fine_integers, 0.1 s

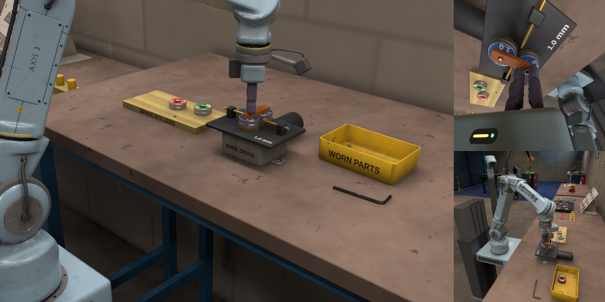R 467 -192 108, 0 -1 -100, -75 -66 0, 8. Camera -307 -804 478, 68 59 -43, 66 -75 2
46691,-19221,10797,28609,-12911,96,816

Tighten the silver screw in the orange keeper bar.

46896,-18840,10594,28139,-13901,95,0
